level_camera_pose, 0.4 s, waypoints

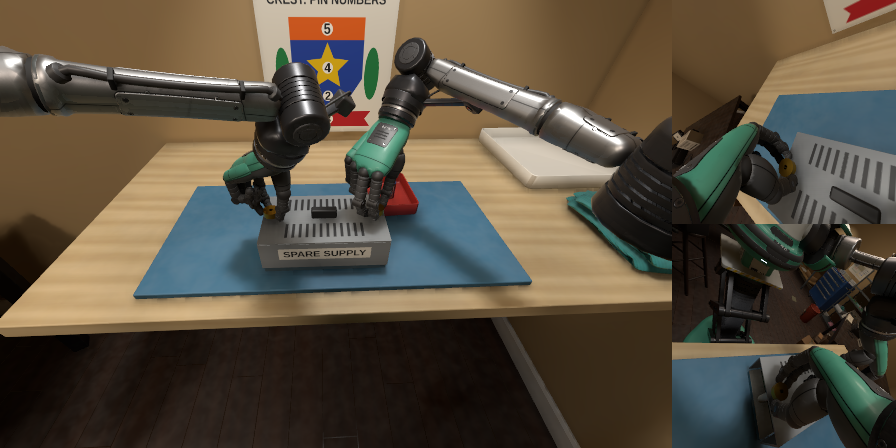R 72 290 386, 0 100 0, -62 0 -78, 23, tips 15 26 124, 24 64 125, 6 63 126, -10 40 66, -22 39 59. L -108 292 378, 1 100 0, 79 0 -61, 21, tips 16 -28 124, 23 -63 125, 6 -64 125, -10 -40 65, -22 -39 59. Base. Head -3 33. Camera 392, 0 65 76, 100 -1 0
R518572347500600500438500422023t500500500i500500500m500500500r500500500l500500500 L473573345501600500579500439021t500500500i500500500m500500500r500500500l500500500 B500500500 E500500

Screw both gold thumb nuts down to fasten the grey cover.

R518572347501600500400501494004t501516496i499495499m500492496r500500496l501500497 L473573344500600500508500400004t501484496i499507498m499506498r500500496l502500496 B500501500 E499500
